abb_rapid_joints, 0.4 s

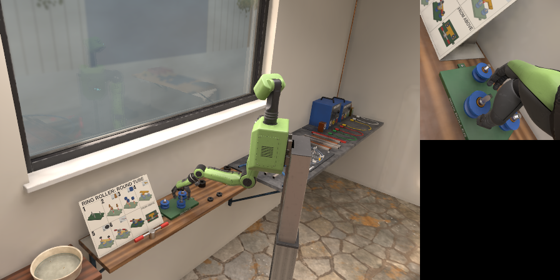R joints 6 -1 90 -57 -7, 531 -148 92, 3 -5 -100, 100 9 3, 65, tips 15 7 124, 24 87 126, 6 87 125, -10 40 66. Torso joints 926. Base. Camera 9 1526 1243, 19 -90 -40, -97 -23 5
MoveAbsJ [6.4,-1.0,89.6,-57.2,-6.7], vmax, fine, tool0;
g_MoveTo 65.2;
Set_thumb [15.1,6.7,124.2];
Set_index [23.9,86.7,125.6];
Set_middle [6.0,87.1,125.3];
Set_ring [-9.7,40.4,66.2];
Set_torso [925.8];
Set_base [0.0,0.0,0.0];

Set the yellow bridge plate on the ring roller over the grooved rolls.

g_MoveTo 70.4;
Set_thumb [15.1,-12.2,122.8];
Set_index [16.0,105.3,123.3];
Set_middle [6.1,43.3,79.0];
Set_ring [-9.8,40.9,65.8];
